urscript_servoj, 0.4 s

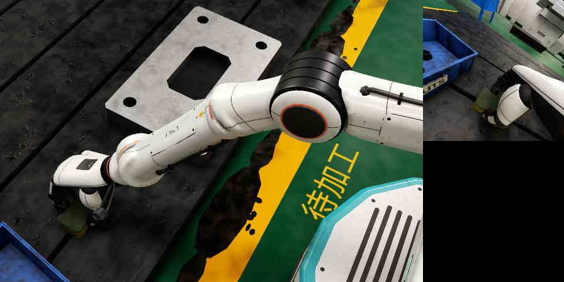R joints -6 91 55 155 7 -151, 811 120 89, 3 11 -99, 100 3 3, 44, tips 22 28 177, 29 95 179, 5 92 178, -18 88 173, -39 89 155. Torso joints 118. Camera 357 544 1164, 21 -57 -79, -88 -47 10
servoj([-0.1073, 1.5947, 0.9532, 2.7010, 0.1156, -2.6308])
rq_move(172)
set_thumb([0.022, 0.028, 0.177])
set_index([0.029, 0.095, 0.179])
set_middle([0.005, 0.092, 0.178])
set_ring([-0.018, 0.088, 0.173])
set_little([-0.039, 0.089, 0.155])
set_torso([0.118])

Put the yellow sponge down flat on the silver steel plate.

servoj([-0.1069, 1.5958, 0.9519, 2.6992, 0.1166, -2.6299])
rq_move(86)
set_thumb([0.021, 0.008, 0.176])
set_index([0.030, 0.124, 0.177])
set_middle([0.005, 0.119, 0.179])
set_ring([-0.018, 0.125, 0.173])
set_little([-0.041, 0.125, 0.156])
